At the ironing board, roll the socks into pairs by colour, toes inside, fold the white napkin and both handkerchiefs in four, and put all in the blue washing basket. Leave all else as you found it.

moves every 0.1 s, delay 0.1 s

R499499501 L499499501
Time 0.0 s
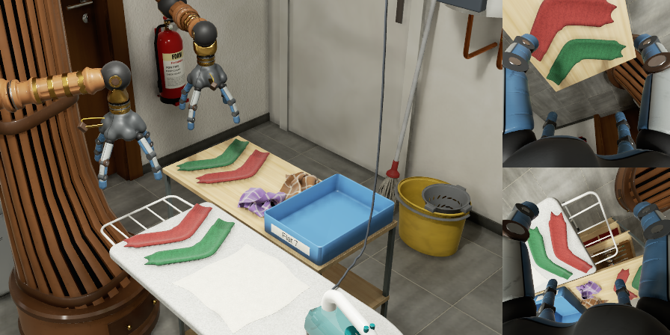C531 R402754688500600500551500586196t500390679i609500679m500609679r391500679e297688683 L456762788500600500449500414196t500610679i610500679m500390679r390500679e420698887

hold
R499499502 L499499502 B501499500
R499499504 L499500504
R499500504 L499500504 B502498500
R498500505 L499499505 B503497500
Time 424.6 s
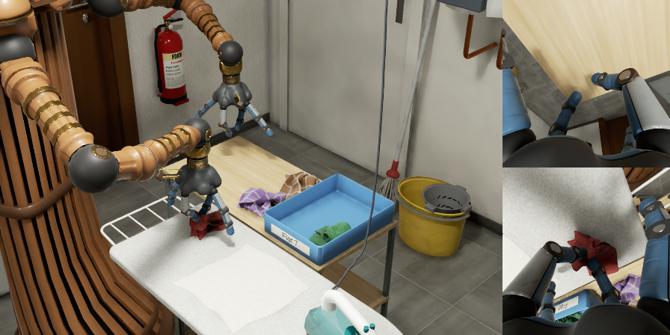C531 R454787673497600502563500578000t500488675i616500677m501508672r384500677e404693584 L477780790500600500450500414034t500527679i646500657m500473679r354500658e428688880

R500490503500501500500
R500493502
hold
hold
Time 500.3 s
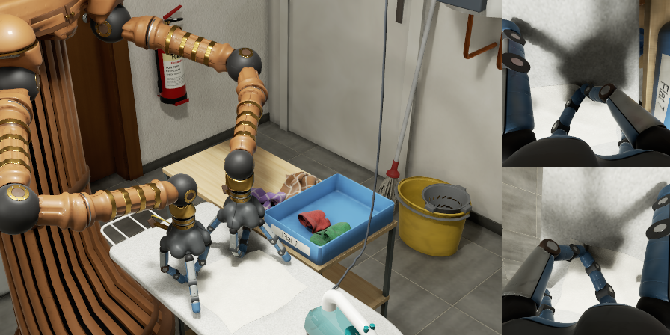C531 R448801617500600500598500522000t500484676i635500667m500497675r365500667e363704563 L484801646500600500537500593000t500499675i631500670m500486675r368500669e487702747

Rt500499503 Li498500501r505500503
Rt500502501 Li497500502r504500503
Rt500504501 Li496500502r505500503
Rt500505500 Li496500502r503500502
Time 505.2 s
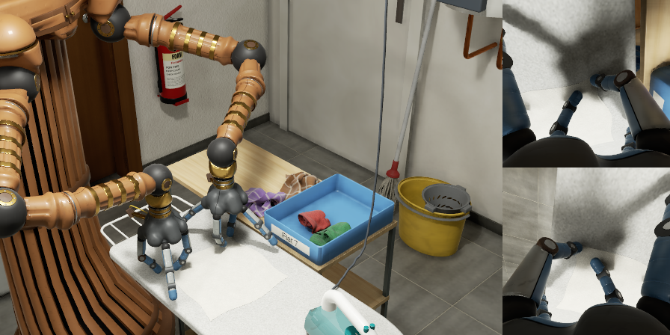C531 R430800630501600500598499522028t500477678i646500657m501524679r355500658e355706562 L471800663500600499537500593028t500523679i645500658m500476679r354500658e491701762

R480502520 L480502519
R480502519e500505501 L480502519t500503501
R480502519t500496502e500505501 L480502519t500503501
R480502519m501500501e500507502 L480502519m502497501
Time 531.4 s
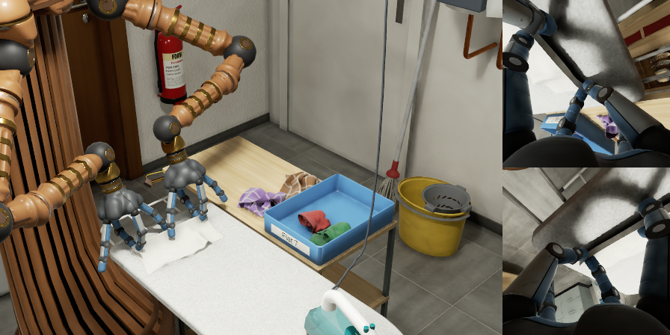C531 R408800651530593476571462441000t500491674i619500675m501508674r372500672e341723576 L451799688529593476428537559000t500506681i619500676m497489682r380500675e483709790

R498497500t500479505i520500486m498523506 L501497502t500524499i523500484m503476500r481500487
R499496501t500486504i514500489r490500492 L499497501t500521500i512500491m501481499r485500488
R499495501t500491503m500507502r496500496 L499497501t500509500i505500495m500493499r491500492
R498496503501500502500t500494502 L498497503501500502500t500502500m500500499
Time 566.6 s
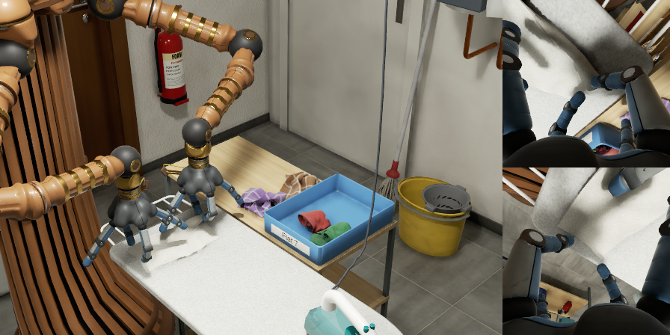C531 R410790635501600500555500416067t500457679i646500657m500543679r354500657e335701565 L455793679500600500448500585043t500534677i641500662m500472675r360500662e488697775

R487486472500497500500 L501495499t500490502m500505504
R492493486 Lt500517505m500510501
Lt500558500m500505500
Lt500551498m500506499
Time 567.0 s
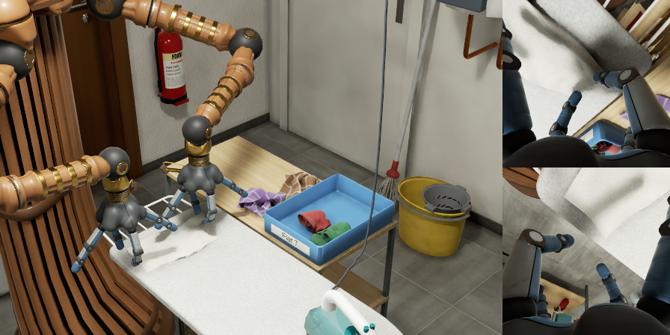C531 R406786628501600500557500418066t500457679i646500657m500543679r354500657e328694563 L455792679500600500448500585056t500552684i644500660m500477679r354500658e488696774

R500499501500500500500 Lt500525495
L499499501t500495497
Lt500488499
Lt500488500
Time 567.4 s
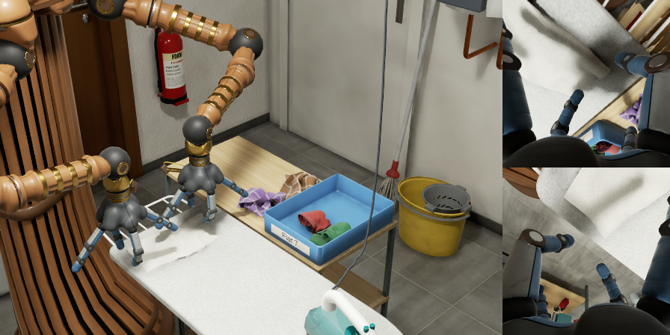C531 R406786628501600501557500418066t500457679i646500657m500543679r354500657e327694563 L455792679500600500448500585073t500572679i644500660m500480679r354500658e488696774

Lt500488500
Lt500488500
Lt500488500
Lt500488500
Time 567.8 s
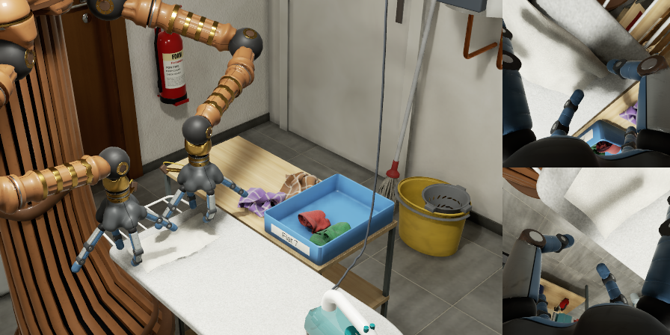C531 R406786628501600501557500418066t500457679i646500657m500543679r354500657e327694563 L455792679500600500448500585058t500557679i644500660m500480679r354500658e488696774

Lt500488500
Lt500488500
Lt500488500
Lt500488500
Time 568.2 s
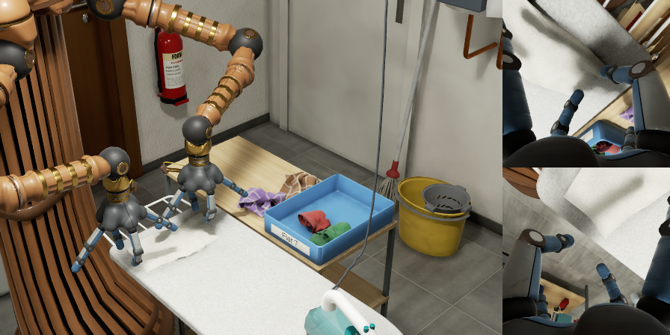C531 R406786628501600501557500418066t500457679i646500657m500543679r354500657e327694563 L455792679500600500448500585043t500542679i644500660m500480679r354500658e488696774

Lt500488500
Lt500488500
Lt500488500
Lt500492499m500502499
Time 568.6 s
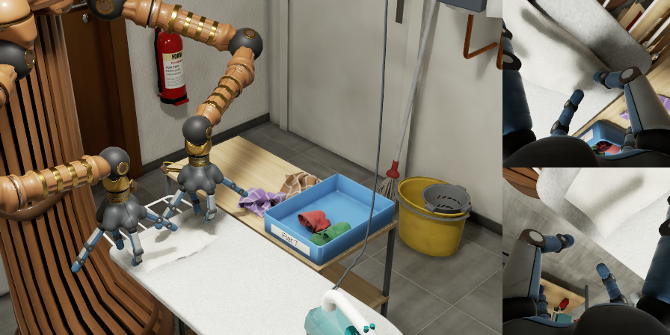C531 R406786628501600501557500418066t500457679i646500657m500543679r354500657e327694563 L455792679500600500448500585027t500527679i644500660m500480679r354500658e488696774

Lt500491495i499500500m500516492r504500504
Lt500498500i502500498m500500501r499500500
R498499500 Lt500499500m500501500r500500499
R496497495500499500500 L500500500t500493497i502500498m500506496r502500501
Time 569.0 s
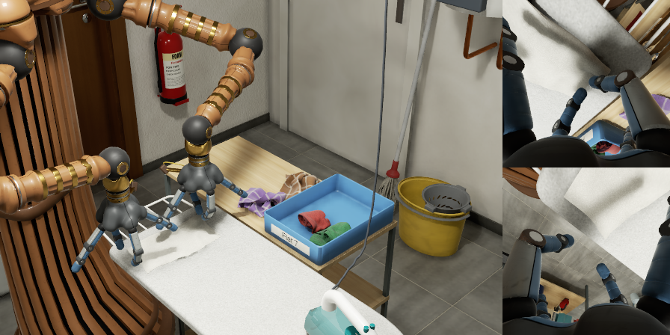C531 R406786627501600501557500418066t500457679i646500657m500543679r354500657e327694563 L455792679500600500448500585017t500521678i641500662m500485677r355500659e488696774

R492494487500498500500 L501499499t500499501i505500496m500495502r499500499
R487491478500497500500 L502499498501500500500t500499499i504500497m500501499r497500497
R483489470499496500500 L503499497501500501500t500497498i501500499m500506497r499500499
R479488463499495500500e466467499 L503499495t500502501i504500497m500496502r495500496
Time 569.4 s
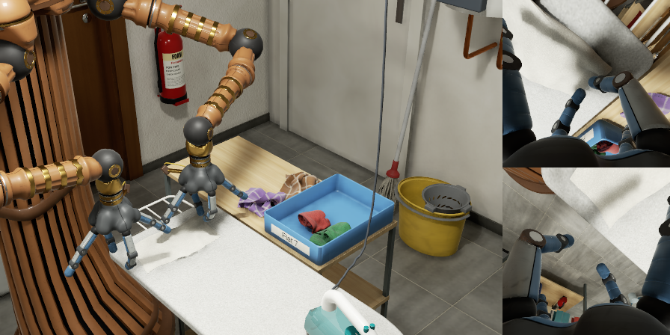C531 R401783618501600500561500421066t500457679i646500657m500543679r354500657e317686562 L456792677499600501447499585011t500518676i643500660m500487675r359500662e488696773

R476488461500495500500e463464502 L503499495501500501500t500499501i501500499m500501500r496500497
R475489461500495501500e463463503 L503499495t500496499i496500503m500504498r500500499
R474490461500494501500 L503500495501500500500t500501502i501500499m500494503r496500496
R472490461499493500500 L504502495502500501500i505500496
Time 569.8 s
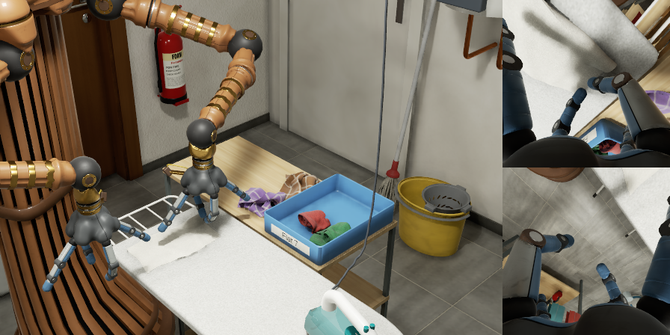C531 R390778600500600500568500426066t500457679i646500657m500543679r354500657e300669564 L458792675498600503447497585006t500515676i639500664m500489675r359500661e488696770

R472492464499492500500 L503504494i505500496
R474494469500492500500 L502506495501500501500t500502501i504500496
R479495475500494500500e484478508 L502506497501500501500
R486496484499496500500e492486505 L502504498
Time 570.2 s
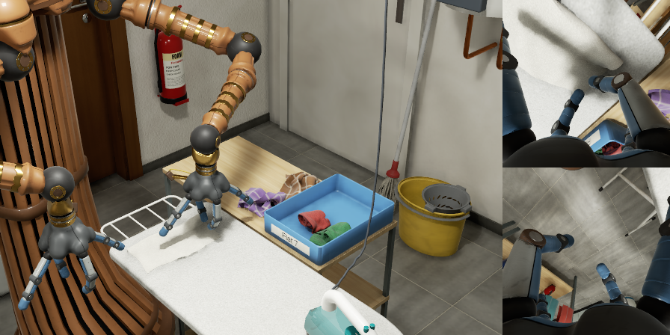C531 R379776585501600500576500435066t500457679i646500657m500543679r354500657e287658569 L459794672496600505448493585019t500520679i645500659m500481679r354500658e487697766

R493497492 L501502499500500500500e499500494
R497498498500499501500
hold
hold
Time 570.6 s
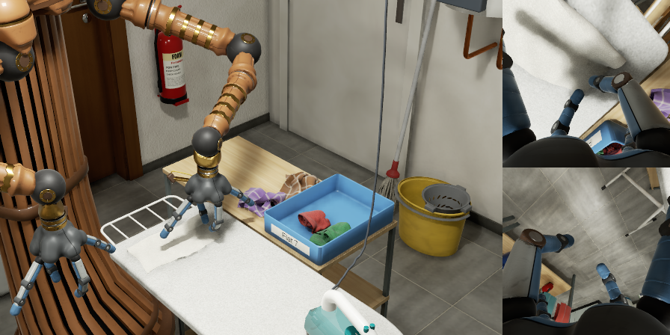C531 R377775583500600500577500437066t500457679i646500657m500543679r354500657e286656570 L459795671496600506448493585020t500520679i646500657m500481679r354500658e487697765

hold
R499499501
hold
hold
L499499502
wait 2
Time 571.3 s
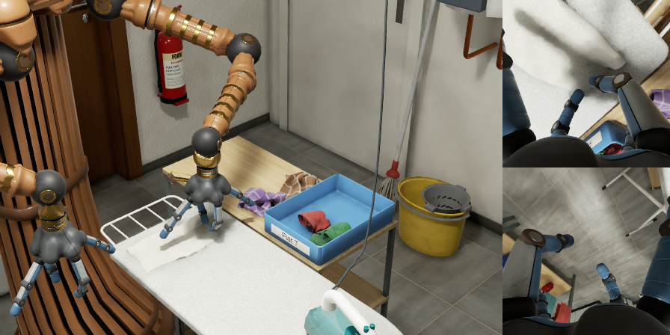C531 R377775583500600500577500437066t500457679i646500657m500543679r354500657e286656570 L459795672496600506448493585020t500520679i646500657m500481679r354500658e487697766

L500501503498500499500
L499504506496500497500
L496506510493500495500
L495506514491500494500
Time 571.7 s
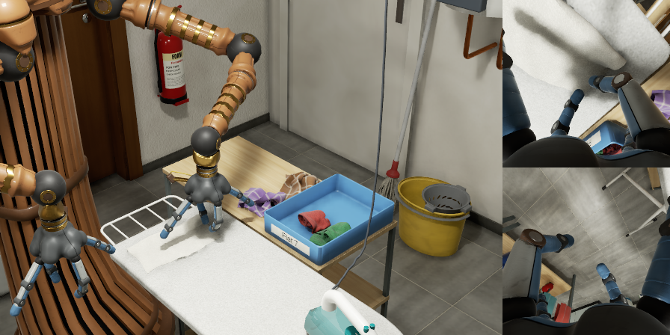C531 R377776583500600500577500437066t500457679i646500657m500543679r354500657e286656570 L459796673499600501448498585020t500520679i646500657m500481679r354500658e487699770

L492504517492500495500
L490502518494500497500
L488501518496500498500e499502518
L488501517497500498500
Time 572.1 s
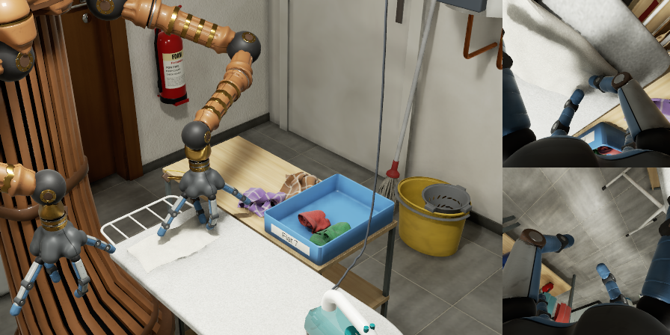C531 R377775583500600500577500436066t500457679i646500657m500543679r354500657e286656570 L456798680506599490448511585020t500520679i646500657m500481679r354500658e487701781

L489501516
L489501515
L492500511
L495500507500500500500
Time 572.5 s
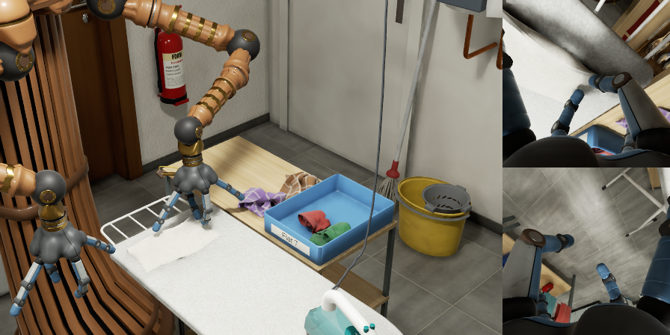C531 R377775583500600500577500436066t500457679i646500657m500543679r354500657e286656570 L451799686507599488448514584020t500520679i646500657m500481679r354500658e486702787

hold
hold
hold
hold
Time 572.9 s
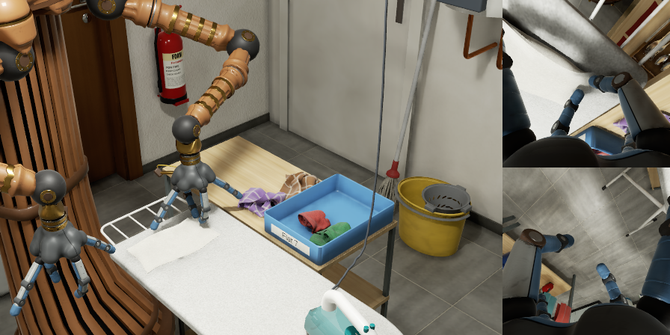C531 R377775583500600500577500437066t500457679i646500657m500543679r354500657e286656570 L451799687507599488448514584020t500520679i646500657m500481679r354500658e486702787

hold
hold
L499496501500501500500t500503500m500496500
L499492500501503501500t500509500m500491500
L499487500502505502500t500514500m500486500
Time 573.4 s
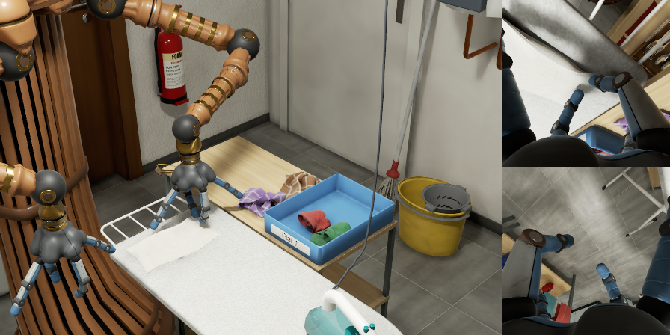C531 R377775583500600500577500437066t500457679i646500657m500543679r354500657e286656570 L451797686506599489450513585026t500523679i646500657m500478679r354500658e487701787

L498483499504507502500t500517500m500482500e507484488
L498484498504509502500t500518500m500481500e507482484
L497488496503511501500t500518500m500481500
L497490495502512501500t500518500m500481500
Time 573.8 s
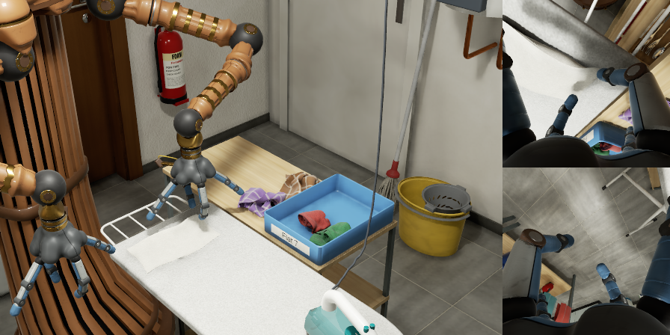C531 R377776583500600500577500437066t500457679i646500657m500543679r354500657e286656570 L450791685503600493462507592069t500545679i646500657m500457679r354500658e489694782

L496492495502512501500t500517500m500481500
L497493495501511500500t500517500m500481500
L497494494501511500500t500514500m500485500
L496494493501512500500
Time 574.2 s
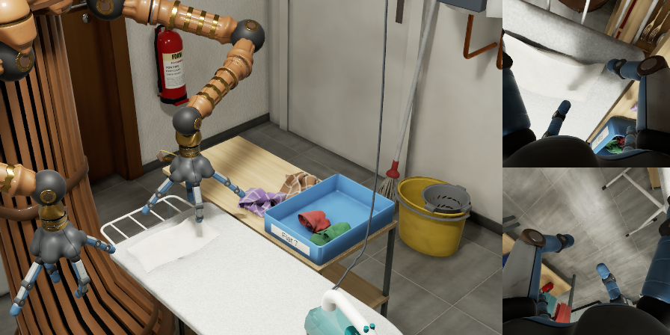C531 R377775583500600500577500437066t500457679i646500657m500543679r354500657e286656570 L448788682501600496479505598112t500566679i646500657m500435679r354500658e491690776

L496495492501512500500e502490483
L496496492502512500500m500498500
L496496492502512500500
L496496492501512500500
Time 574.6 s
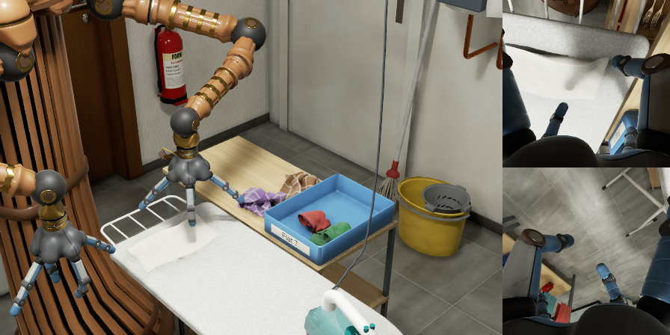C531 R377775583500600500577500437066t500457679i646500657m500543679r354500657e286656570 L447786678501600498498502600120t500570679i646500657m500431679r354500658e491686769

L496497492501512500500
L495498492501511501500
L495498492501511501500
L495499493500512500500e499494486
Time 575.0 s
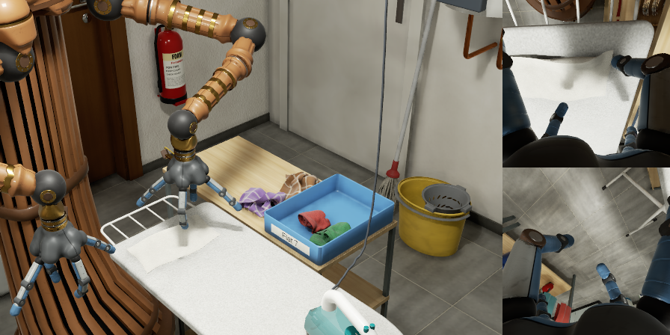C531 R377775583500600500577500437066t500457679i646500657m500543679r354500657e286656570 L445785674500600500516500599120t500570679i646500657m500431679r354500658e491684763

L494499493500512500500
L493499492500512500500
L493500491500512500500
L493500490500512500500
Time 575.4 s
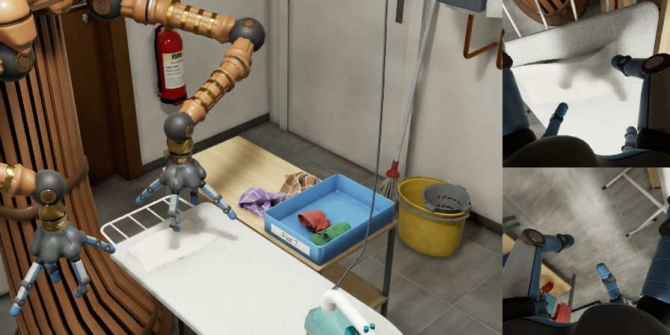C531 R377775583500600500577500436066t500457679i646500657m500543679r354500657e286656570 L442786670499600500535500594120t500570679i646500657m500431679r354500658e490682757

L493500490500511500500
L492501491499511500500
L492501491499512500500e497497486
L492501492500512500500
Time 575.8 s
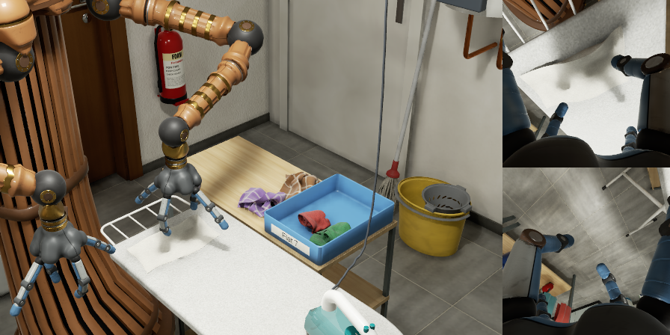C531 R377775583500600500577500437066t500457679i646500657m500543679r354500657e286656570 L439786665499600500551500586120t500570679i646500657m500431679r354500658e488682751

L493502492500512499500
L493503493499512500500
L494503494499512500500
L496503496500512500500
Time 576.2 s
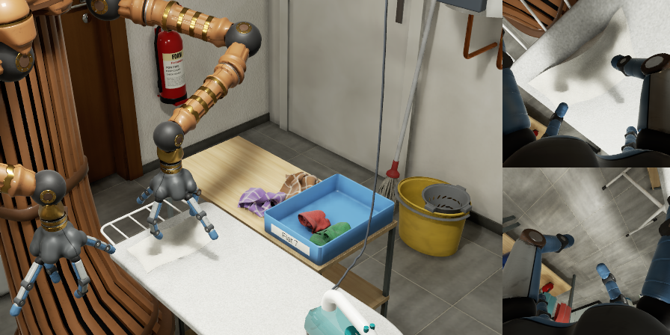C531 R377775583500600500577500437066t500457679i646500657m500543679r354500657e286656570 L436788662500600500567500575120t500570679i646500657m500431679r354500658e487682746

L497504498500511500500
L498508500500510500500e498500494
L499512501500508500500
L499511501499505500500
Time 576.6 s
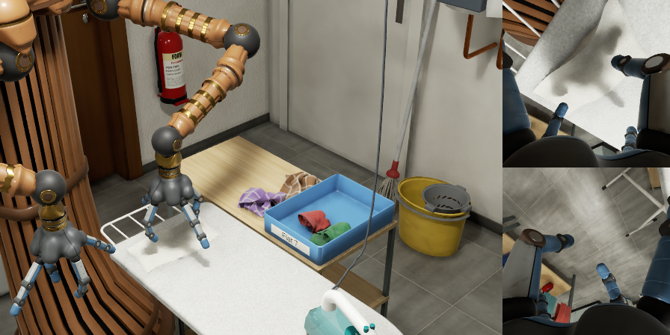C531 R377775583500600500577500437066t500457679i646500657m500543679r354500657e286656570 L435791661500600501577500563120t500570679i646500657m500431679r354500658e486682743

L499509501499503500500
L500505502
hold
L499499501
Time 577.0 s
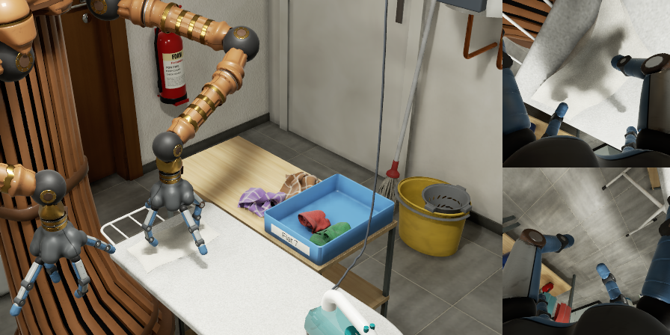C531 R377775583500600500577500437066t500457679i646500657m500543679r354500657e286656570 L435794661499600500579500561120t500570679i646500657m500431679r354500658e486684743

hold
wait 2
L499501502
L498504502
L497507502
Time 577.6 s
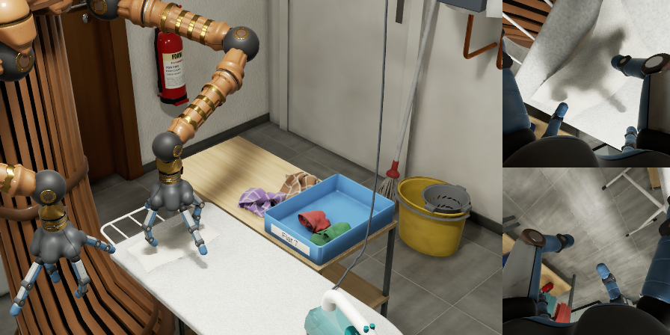C531 R377775583500600500577500436066t500457679i646500657m500543679r354500657e286656570 L435795661499600500579500561120t500570679i646500657m500431679r354500658e485684743

L497509501
L498509501
L499509501
L499507501
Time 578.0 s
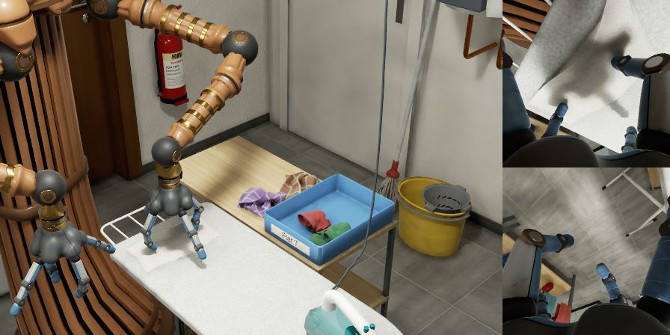C531 R377775583500600500577500437066t500457679i646500657m500543679r354500657e286656570 L434799661499600500579500561120t500570679i646500657m500431679r354500658e484687743

L499504501
Le499499496
L499502502
hold
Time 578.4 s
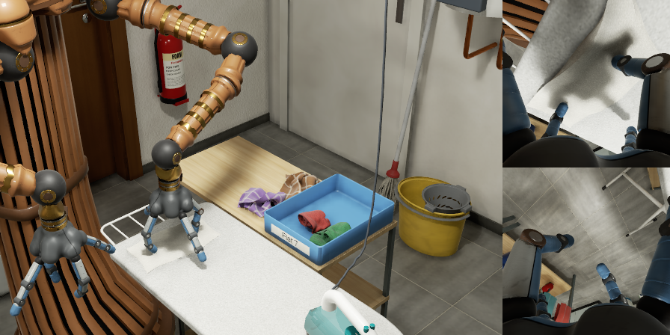C531 R377775583500600500577500437066t500457679i646500657m500543679r354500657e286656570 L434800661500600500579500561120t500570679i646500657m500431679r354500658e484687742

Lt500499500
Lt500497500m500502501
Lt500491500m500508500
Lt500488500m500512500
L500502502t500488500m500512500
Lt500488500m500512500
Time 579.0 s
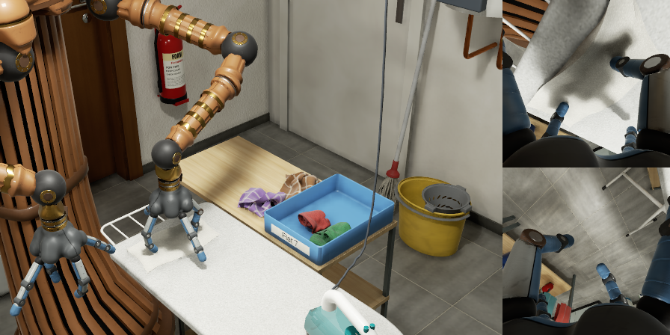C531 R377775583500600500577500437066t500457679i646500657m500543679r354500657e286656570 L434800661500600500579500561107t500564679i646500657m500437679r354500658e484687742

Lt500487500m500512500
L500502502500499500500t500487500m500512500
Lt500498499m500507500
Lt500490497i497500503m500514497r503500503
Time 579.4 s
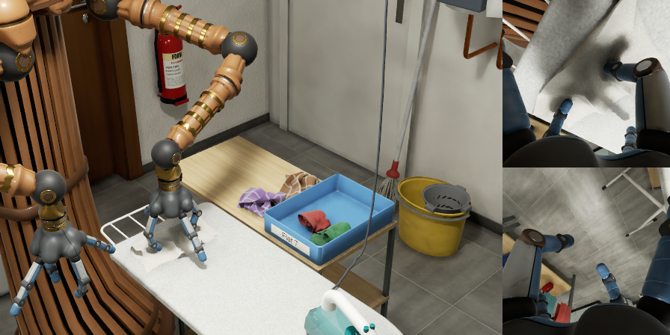C531 R377775583500600500577500437066t500457679i646500657m500543679r354500657e286656570 L435800661500600500579500562083t500551679i646500657m500449679r354500658e484687742

L499502502t500480493i493500506m500527491r507500506
Lt500473490i492500506m500535485r508500506
Lt500479492i492500506m500527488r508500506
Lt500490498i492500506m500511497r508500506
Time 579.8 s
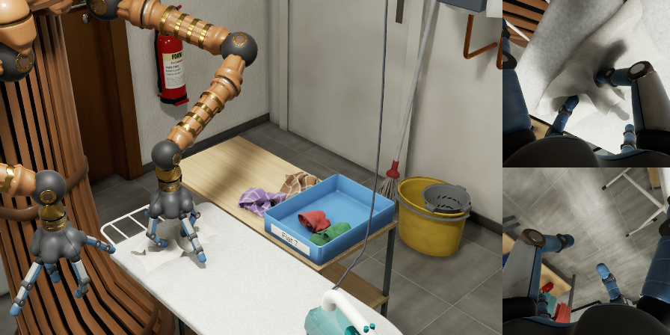C531 R377775583500600500577500437066t500457679i646500657m500543679r354500657e286656570 L434801661500600500579500562032t500529671i639500663m500478668r361500663e484688742

Lt500502504i492500505m500495506r508500505
Lt500506506i492500505m500489509r508500505
Lt500504505i492500505m500491507r508500505
Lt500498503i492500505m500497504r508500505
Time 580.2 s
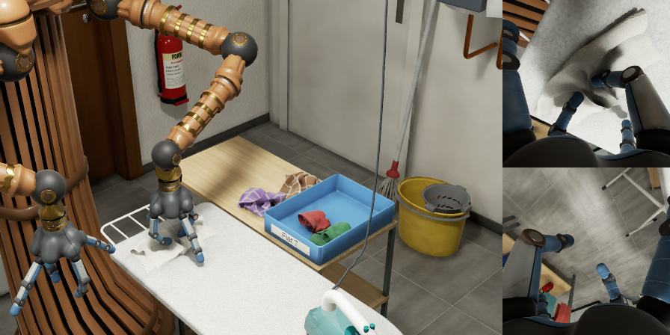C531 R377775583500600500577500437066t500457679i646500657m500543679r354500657e286656570 L434801661500600500579500562032t500528675i630500669m500477673r371500669e484688742

Lt500495501m500503501r507500504
Lt500487496i497500502m500517494r503500502
Lt500487494i497500502m500519492r503500502
Lt500493497i495500502m500510496r504500502
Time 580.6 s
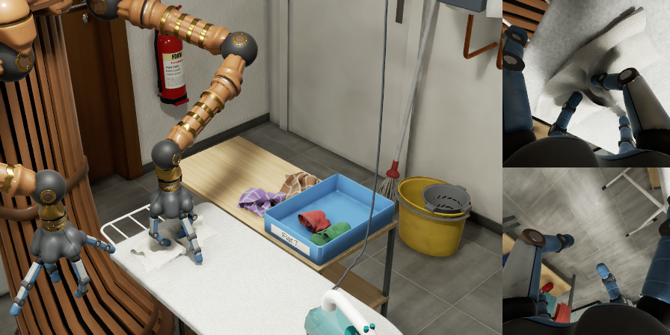C531 R377775583500600500577500437066t500457679i646500657m500543679r354500657e286656570 L434801661500600500579500562017t500520675i623500673m500483673r377500674e484688742

Lt500502502i494500503m500498503r506500503
Li495500502m500493505
Lt500505503m500492505
Lt500503502i502500499m500494503r498500499
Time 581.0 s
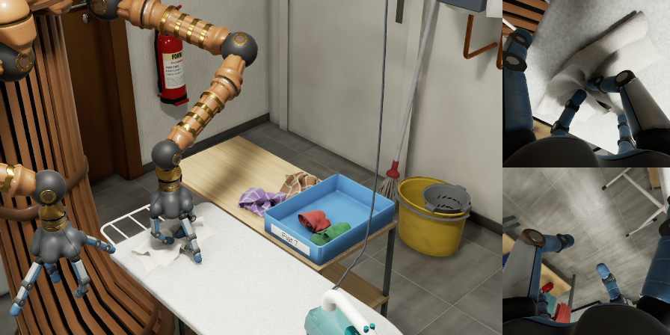C531 R377775583500600500577500437066t500457679i646500657m500543679r354500657e286656570 L434801661500600500579500562014t500518675i617500676m500485673r382500676e484688742

Lt500502502i507500497m500496503r493500496
Lt500502502i511500494m500496503r489500494
Li512500493r488500493
Li512500493m500497502r489500493
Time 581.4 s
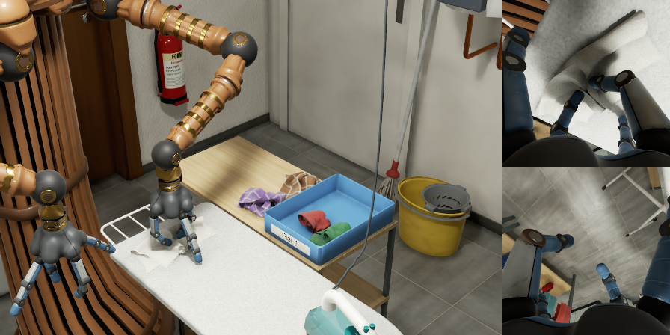C531 R377775583500600500577500437066t500457679i646500657m500543679r354500657e286656570 L434801661500600500579500562020t500520677i625500673m500480677r375500672e484687742

Li510500494r490500494
Lt500504502i505500496r495500496
Li505500496m500498502r495500496
Lt500504502i505500496r496500496
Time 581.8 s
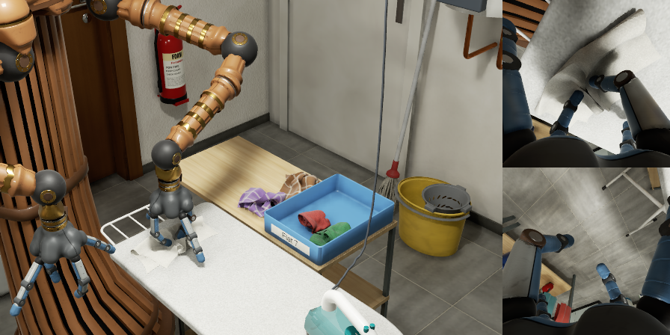C531 R377775583500600500577500437066t500457679i646500657m500543679r354500657e286656570 L434800661500600500579500562022t500521677i635500666m500480677r365500666e484687742

Li504500496r496500496
Li504500496r496500496
Li504500496r498500498
Li501500498
